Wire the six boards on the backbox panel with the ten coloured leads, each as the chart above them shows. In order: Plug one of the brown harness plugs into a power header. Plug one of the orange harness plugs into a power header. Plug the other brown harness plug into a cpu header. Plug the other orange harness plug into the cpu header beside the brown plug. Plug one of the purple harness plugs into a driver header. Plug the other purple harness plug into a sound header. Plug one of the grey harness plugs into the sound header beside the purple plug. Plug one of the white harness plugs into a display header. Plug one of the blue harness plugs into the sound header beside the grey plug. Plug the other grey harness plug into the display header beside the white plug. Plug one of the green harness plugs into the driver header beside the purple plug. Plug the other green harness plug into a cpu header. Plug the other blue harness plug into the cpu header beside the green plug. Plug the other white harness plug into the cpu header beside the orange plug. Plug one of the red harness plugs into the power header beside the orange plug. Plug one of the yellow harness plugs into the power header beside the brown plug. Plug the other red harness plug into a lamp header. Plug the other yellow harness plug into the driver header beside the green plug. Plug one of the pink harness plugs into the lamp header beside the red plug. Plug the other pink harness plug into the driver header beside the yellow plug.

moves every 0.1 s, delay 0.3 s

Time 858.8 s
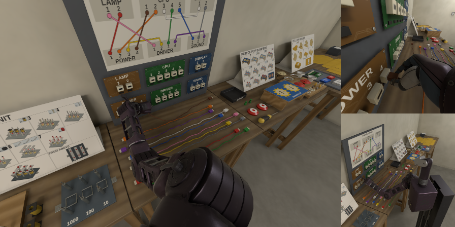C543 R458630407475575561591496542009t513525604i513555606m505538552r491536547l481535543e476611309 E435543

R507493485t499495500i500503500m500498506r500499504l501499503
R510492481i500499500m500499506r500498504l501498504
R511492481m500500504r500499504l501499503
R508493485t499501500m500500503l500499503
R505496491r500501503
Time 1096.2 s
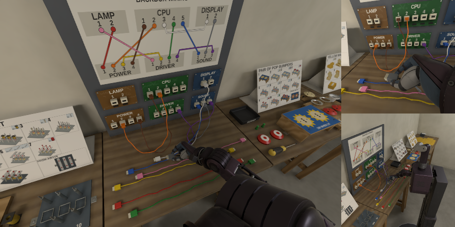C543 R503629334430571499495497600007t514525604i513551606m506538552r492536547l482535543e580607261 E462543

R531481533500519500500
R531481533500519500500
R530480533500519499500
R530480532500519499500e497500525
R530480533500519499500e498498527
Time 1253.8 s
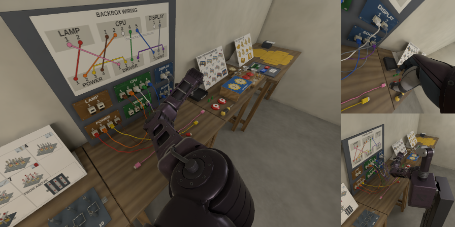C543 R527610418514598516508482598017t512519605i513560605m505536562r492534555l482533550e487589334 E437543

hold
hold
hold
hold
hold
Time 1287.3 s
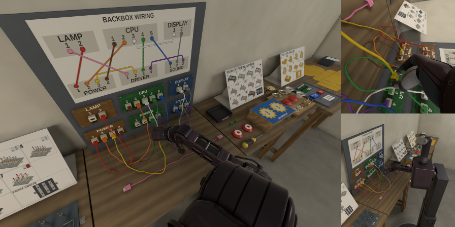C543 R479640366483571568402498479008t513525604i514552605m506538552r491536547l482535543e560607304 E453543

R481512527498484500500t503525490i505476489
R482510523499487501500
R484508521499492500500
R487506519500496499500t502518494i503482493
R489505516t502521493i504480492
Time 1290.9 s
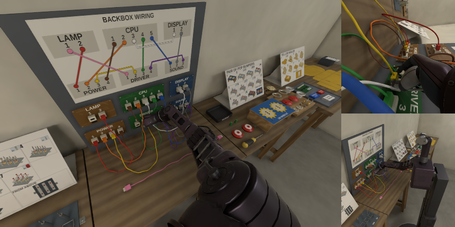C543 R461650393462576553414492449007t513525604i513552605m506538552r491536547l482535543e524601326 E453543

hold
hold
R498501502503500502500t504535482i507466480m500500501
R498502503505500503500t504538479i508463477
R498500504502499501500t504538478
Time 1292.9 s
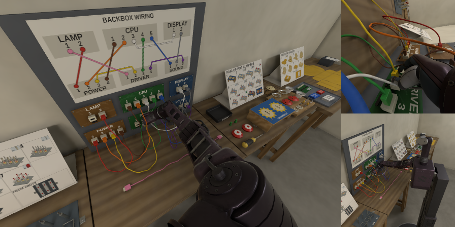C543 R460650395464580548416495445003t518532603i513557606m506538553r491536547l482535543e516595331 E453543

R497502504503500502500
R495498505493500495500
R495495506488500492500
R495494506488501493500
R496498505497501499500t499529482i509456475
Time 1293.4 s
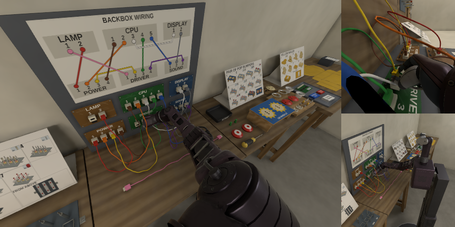C543 R460651396459571557417496445002t518534602i512558606m506538553r491536547l482535543e519599328 E453543

R497502503507500504500
R498502502508500504500
hold
R497501504501501501500
hold
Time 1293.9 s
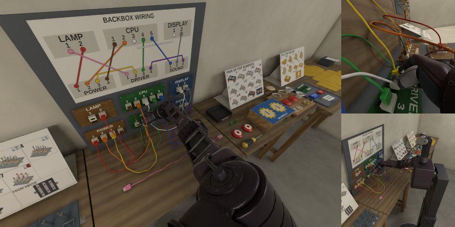C543 R460650396461575553417496444001t520535601i512559606m506538553r491536547l482535543e518598329 E453543

hold
R498500501t498525486i509457478
R500500498t497521489i508461482
R502500495500500500500t497518492i507464485
R504500493t496516493i506467487
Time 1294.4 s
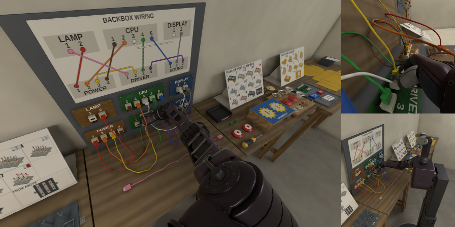C543 R460650396461574554417496445001t520535601i512559606m506538553r491536547l482535543e519598329 E453543

R505499491t497513495i505471490m500500499e516503497
R506499489t498516493
R505499489t498516494i504477492
R504499491t498511497i502485496
Rt499509497i501487496
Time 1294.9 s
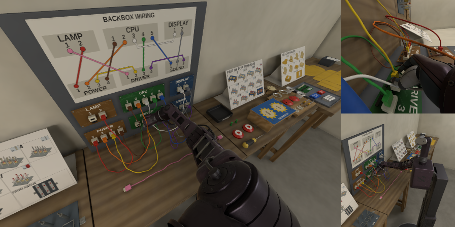C543 R462650391461575554417496445006t516528604i513554606m506538552r491536547l482535543e527601326 E453543

Rt500510497m500500501
hold
hold
R500499498
hold
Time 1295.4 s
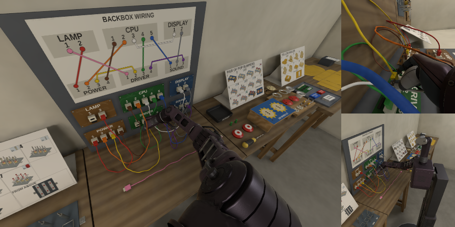C543 R463650390461575554417496445008t513525605i513553606m506538552r491536547l482535543e530602324 E453543

hold
hold
R502499496
R504499492
R508499486500501500500
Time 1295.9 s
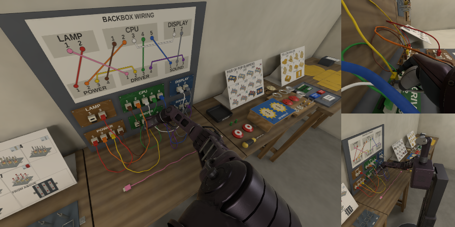C543 R463650389461575554417496445008t513525605i513553606m506538553r491536547l482535543e530602324 E453543

R511499481500503500500
R513498479500508500500
R514498479500512500500
R513498479500516500500
R513498479500518499500
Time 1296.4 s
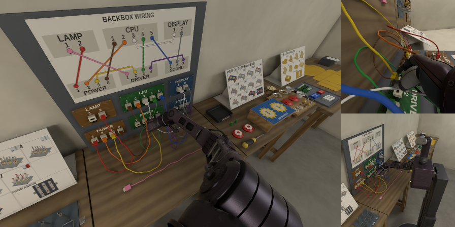C543 R468650382464575556414496450008t513525605i513553606m506538553r491536547l482535543e542604319 E453543

R512497479500518500500
R511497479500518501500
R511497479500518500500
R512497481500519500500
R514498483501519500500t501514496i502486495
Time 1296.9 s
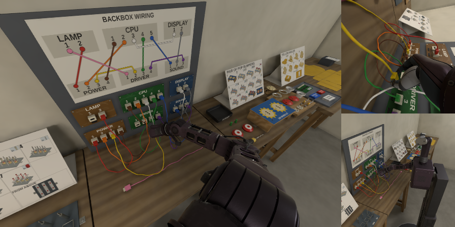C543 R476649372483575564402497479008t513525605i513553606m506538553r491536547l482535543e557604310 E453543

R515500483501519499500t501516496i502484495
R515503484500519499500t501517495i502483494
R515505486500519499500t502519494i503481493
R516508488500519499500t503521493i504479492
R517509489500519499500
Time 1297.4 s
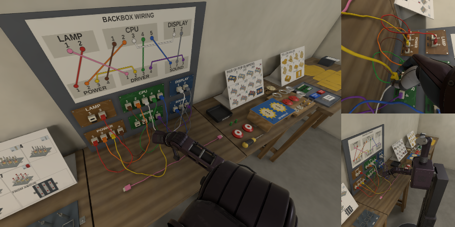C543 R484649363506575566401496513007t512525605i513552606m506538553r491536547l482535543e555618289 E453543

R516509489500519499500
R516509488501519499500t505520493e480511467
R516509488501519499500t508520493i494480491e485507473
R517509489500519499500t510519493i494480491e488504478
R517509489500519499500t512519493i494479490e489503482
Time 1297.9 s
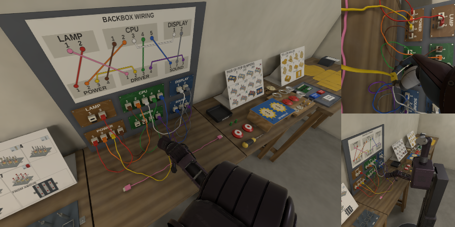C543 R495653357529574560411497546004t508527604i522550606m506538553r491536547l482535543e545626270 E453543

R516509489500519499500t511514496i492485494e490502484
R516509489500518499500t510513496i496487495e490502486
R516509489500518499500t503512497i499491497e491501488
R517509490500519499500t498513496e493501491
R517508490501519499500i501491497e494501494
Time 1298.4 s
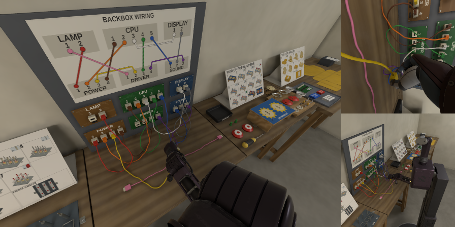C543 R505658351549574546433498574008t517524605i514551606m506538553r491536547l482535543e539628260 E453543

R517508490501519500500t497512497e496501496
R517509489500519500500e497501498
R517509489500518499500e497501500
R517508490500518499500e492501498
R517508490500519499500e487502496
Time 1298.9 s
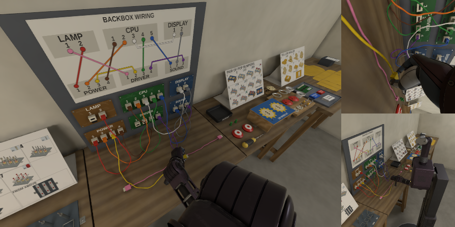C543 R515663344562574527463498593008t514525605i513553606m506538553r491536547l482535543e537628257 E453543

R517509490500518499500
R515510492500515500500
R511512494500512500500e496501503
R506513496500507499500t500511497i502488497l500499501e500500505
R502514498
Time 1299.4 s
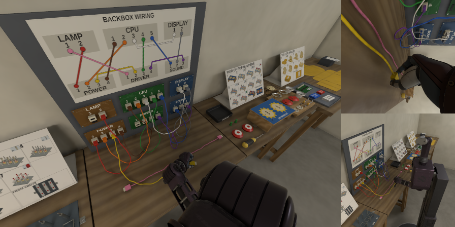C543 R525668339568573506494498600008t514525605i513553606m506538553r491536547l482535543e531629255 E453543

R500511499500501500500
R499507499t500508498i501491498
R499504500t500503499i500497499
R499501500t500499500i500501500
Rt501497500i500503500
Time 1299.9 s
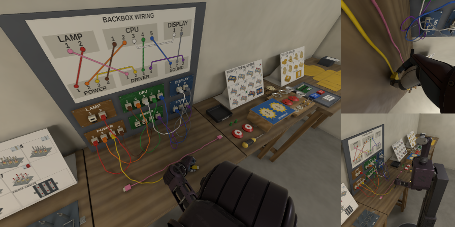C543 R527675337568573501501498600008t513525605i513553606m506538553r491536547l481535544e531629257 E453543

Rt501495500i500505500
Rt500490500i500510499m500498503r500498502l501499502
Rt500490499i500507499m500499503r500499502l501498503
Rt499491499i500504499m500499506r500498505l501499505
Rt499499499m500500505r500500504
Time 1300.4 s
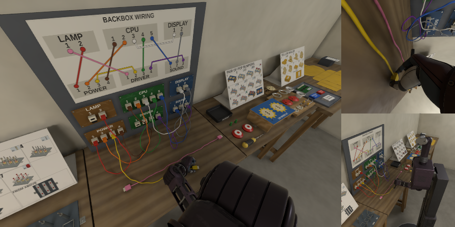C543 R527675338568573501501498600016t513520605i513559606m506537554r491536548l481534544e531629257 E453543

Rt500503500i500499500m499500505r500500502l500500503
R499499500t500504500m499500504r500500502
R499494500l500500501
R499488499m500500501r500500502
R501482499500500503500
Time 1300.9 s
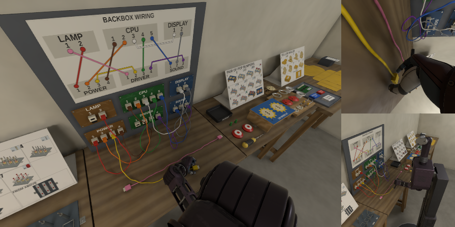C543 R527675338568573501501498600021t513516604i513562605m505536561r491535553l482533549e531629257 E453543

R504479499500500506500r500500501
R509478499500500511500
R512479500500500515500r500499501
R510482499500500515500
R507487499500500511500
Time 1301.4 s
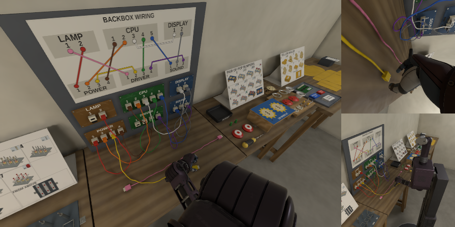C543 R529666337561579501501498600020t513516604i513562605m505536562r492534555l482533550e534628254 E453543

R503493499500500506500
R500498500
hold
hold
hold
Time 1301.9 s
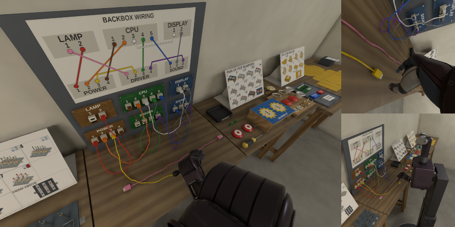C543 R532660337547588501501498600020t513516604i513562605m505536562r492534555l482533550e540627253 E453543

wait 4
R500496503500499500500t500502500i500497500
R503491508500498500500t500508499i501491498m500500499r500500499l501500499
R508484516500497500500t500503500i500496499m500501500r500501500l501500500
R512480524500496500500t501509498i501491498m500500499r500501499l500500499
R515478531501495500500t499497501i499504501m500500501r500500501l500500501
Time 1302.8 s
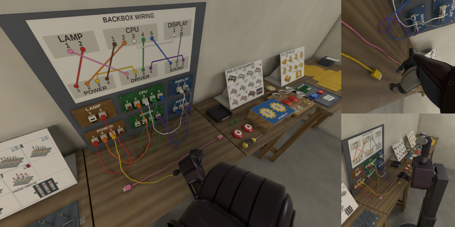C543 R532659339547588502500498600017t513519604i513559605m505536562r492533555l482533550e541627254 E453543

R518478534501495500500
R519479536500495499500t499495501e522491536
R519479538500494499500t500498500
R519479538501494500500
R519479537501495500500
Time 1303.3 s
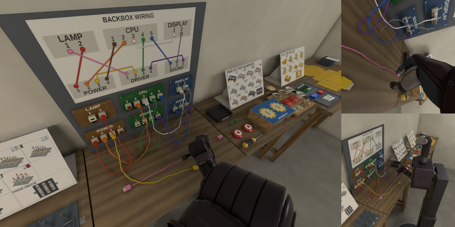C543 R541648356547588506491498600016t512519605i513559605m505536562r492534556l482533550e550624270 E453543

R518480535501495500500
R516482532501495500500
R512486524
R507491515500498500500
R503495506
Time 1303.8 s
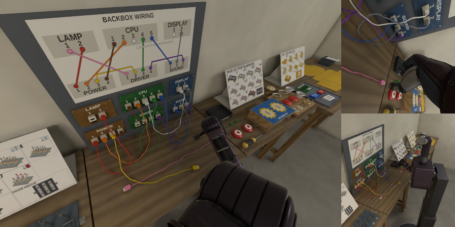C543 R551637375546588511481497598017t512519604i513560605m505536562r492534556l482533550e558617287 E453543

R500498501
hold
hold
B497503500
B488512500
B478522501
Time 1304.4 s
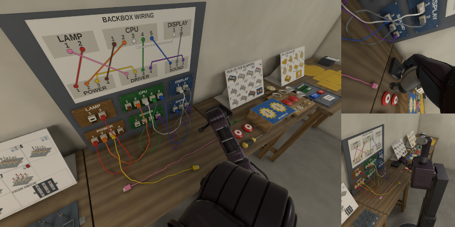C543 R554635379545588512480497598017t512519604i513560605m505536562r492534556l482533550e559614291 E453543

B473528501
B476525500
R500499499 B485515500
B495509500
B498517501
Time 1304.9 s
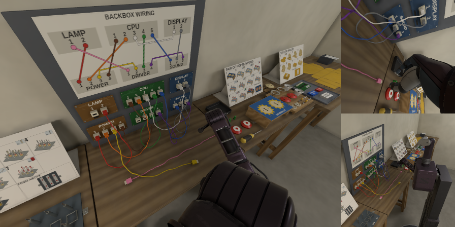C543 R553634379545588513480497598017t512519604i513560605m505536562r492534556l482533550e559615292 E453543

B496531501
B493540501
B492539500
B494528500
B498512500
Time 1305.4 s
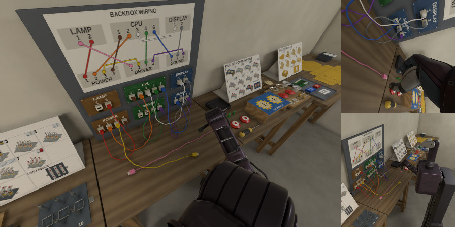C544 R553636378545588511480498598017t512519604i513560605m505536562r492534556l482533550e557614285 E453543

hold
hold
hold
hold
hold
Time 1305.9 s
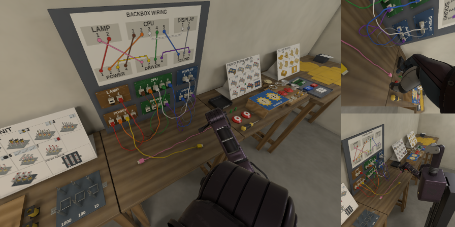C543 R554635380545588512480497598017t512519604i513560605m505536562r492534556l482533550e559614291 E453543

hold
hold
hold
hold
R498500498
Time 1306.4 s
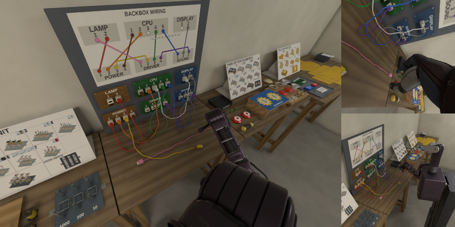C543 R554635379545588512480497598017t512519604i513560605m505536562r492534556l482533550e559614291 E453543

R496506496
R493515494
R487527490
R482536486
R480541484
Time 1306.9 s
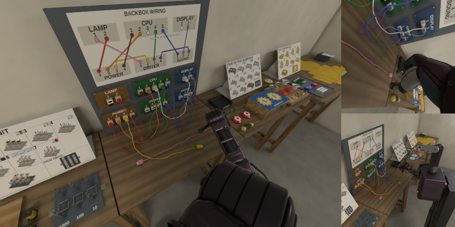C543 R553637379545588512480497598017t512519604i513560605m505536562r492534556l482533550e558616289 E453543

R481541485
R485532488
R490520492
R495509496
hold
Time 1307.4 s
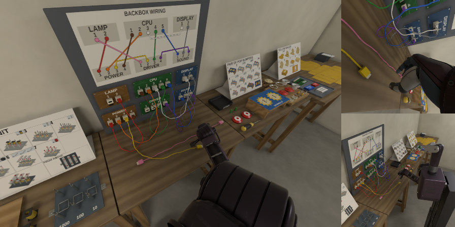C543 R544657372546588512480497598017t512519604i513560605m505536562r492534556l482533550e550623280 E453543

R499500499
hold
hold
R497504499501500497500
R494509499502500493500
R491514499503500488500
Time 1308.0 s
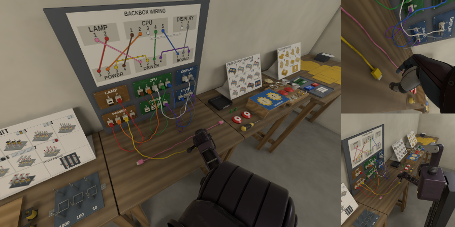C543 R542660370545588512480497598017t512519604i513560605m505536562r492534556l482533550e549623279 E453543

R489517499504499485500
R488519498504499485500
R490518498504500487500
R493516499502500492500
R496515499501499496500
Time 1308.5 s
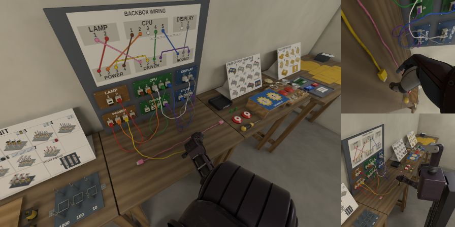C543 R539668370563576517478496598017t512519604i513560605m505536562r492534556l482533550e541626277 E453543

R499512499
R499508499
hold
hold
Rt500505500i500495500
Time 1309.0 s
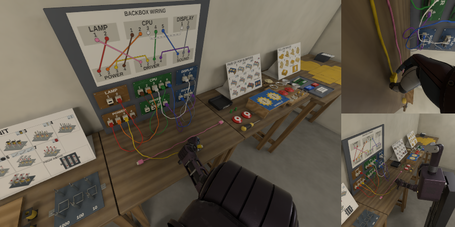C543 R537675370569570519477496597017t512519604i513560605m505536562r492534556l482533550e536628278 E453543

hold
Rt501505500i500495500
Rt500504500i500495500
Rt501504500i501495500
Ri501494500
Rt501505499i501494498m500500499r500500499
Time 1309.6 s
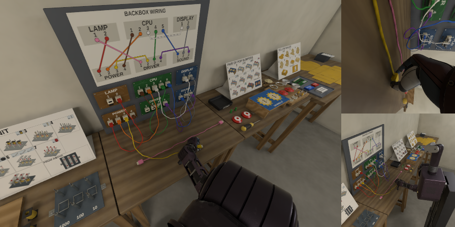C543 R537675370568570519477496597010t512523604i513555605m505536562r492534556l482533550e536628278 E453543

Rt502512496i502488495m500500498r500500497l500500498
Rt502518494i502483493m500500497
Rl501500498
Rt502518494i503484494m500500497r500500498l501501498
Rr500500498
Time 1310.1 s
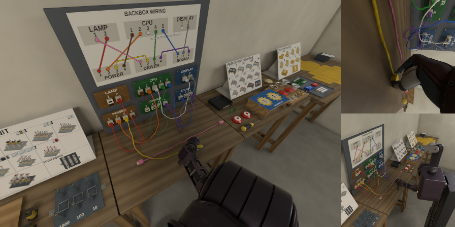C543 R537675370568570519477496597007t512524604i513552605m505536561r492534554l482533549e536628278 E453543

Rm500500497r500500498l500500498
Rt503521492i503481492r500500498l500500498
R500495499500498500500t503524491i503478491m500500497r500500498
R500489499500495500500i502477490r500500498l500500498
R500478500500490499500t505523490m500500498r500501498
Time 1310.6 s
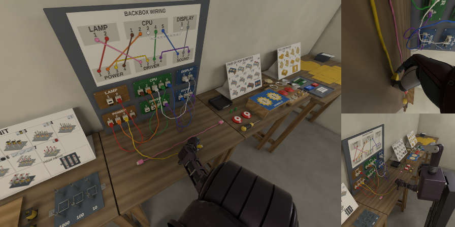C543 R537675370568570519477496597007t512525604i514552605m505537557r492534551l482534546e536628278 E453543

R501470500500485499500m500501498l500501498
R502465500500483500500
R502463502500482500500
R503460508500482499500t503523491r500501499
R505458513500482499500
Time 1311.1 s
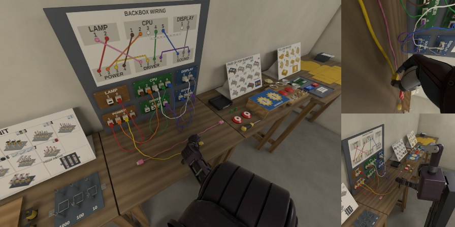C543 R538665370565570530461496592006t513526604i513552605m505537554r492534548l482534544e549624275 E453543

R507457517500482500500e547461524
R507457519500483500500
R505467515500488500500
R503478510500492500500
R501489505
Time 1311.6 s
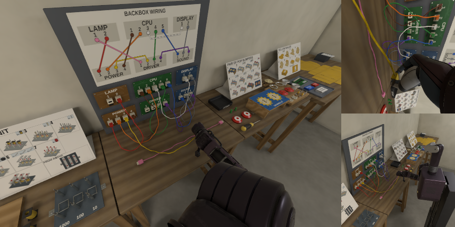C543 R540643377551569550433496574007t513526604i513552605m505538553r492535547l482535543e573606284 E453543

hold
hold
hold
hold
hold
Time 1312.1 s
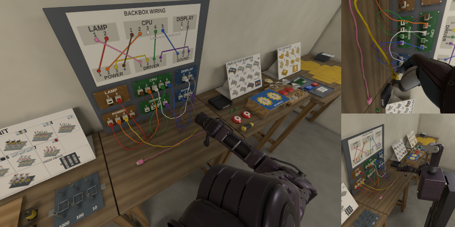C543 R542635381546570555426497567007t513526604i513552605m505538553r492535547l482535543e577600287 E453543

hold
hold
Re495507497
Re486518492
Re479526489
Re475527489
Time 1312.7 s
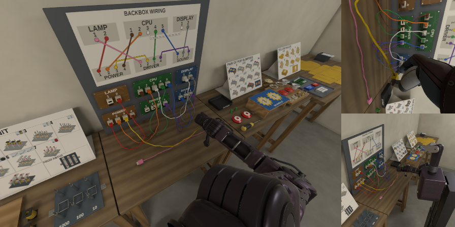C543 R542635381546570555426497567007t513526604i513552605m505538553r492535547l482535543e576601287 E453543

Re474525491
Re483515495
hold
hold
hold
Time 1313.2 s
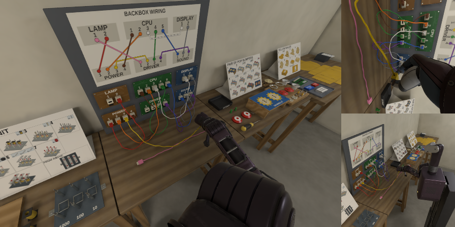C543 R542635381546570555426497567007t513526604i513552605m505538553r492535547l482535543e565614282 E453543

B501496500
B504485500
Rt501523491i504476489r499501499 B507472500
B509463500
B509461499
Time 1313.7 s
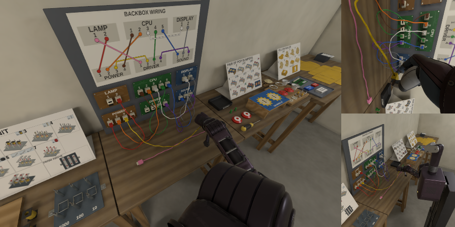C543 R542634382546569555426496567007t513526604i513552605m505538553r492535547l482535543e565614283 E453543

B507467499
B504479500
Rt505523491 B504491500
B509490500
B518481500
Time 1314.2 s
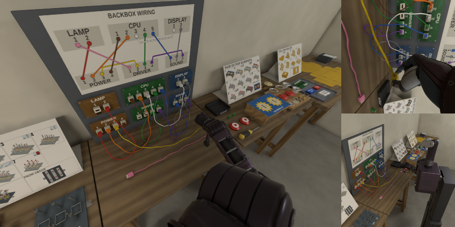C543 R541635380546570555426497567006t510526604i515552605m505538553r491536547l482535543e563614279 E453543

B525473500
B524473500
Rt506523491 B516481500
hold
hold
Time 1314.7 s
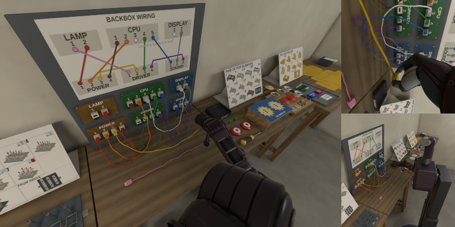C543 R542636381546570555426497567006t511526604i515552605m505538553r491536547l482535543e565614281 E453543

hold
hold
hold
hold
hold
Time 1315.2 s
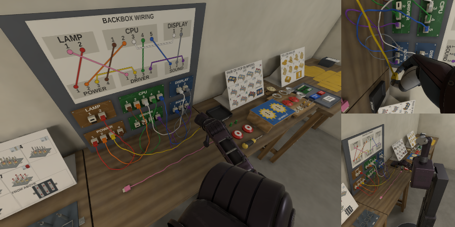C543 R542634381546569555426496567007t513526604i515552605m505538553r491536547l482535543e565614283 E453543

hold
hold
hold
hold
R495500500500498500500
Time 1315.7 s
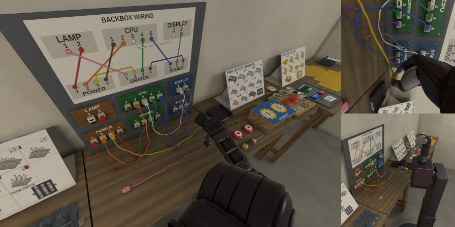C543 R542635381546569555426496567007t513526604i515552605m505538553r491536547l482535543e565614282 E453543

R490501499500495500500
R481503498500491500500
R473505498499487500500
R468505498499484500500
R465506498499482500500
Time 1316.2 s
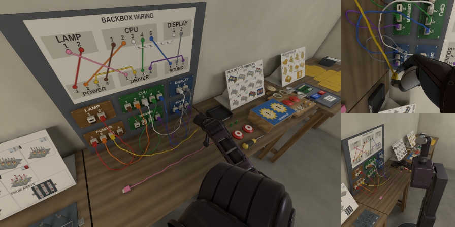C543 R536636381541570559420497560007t513526604i515552605m505538553r491536547l482535543e566613283 E453543

R463506499499481500500
R463506499499481500500
R463506499499481500500
R463507499499481501500
R463506499499481501500
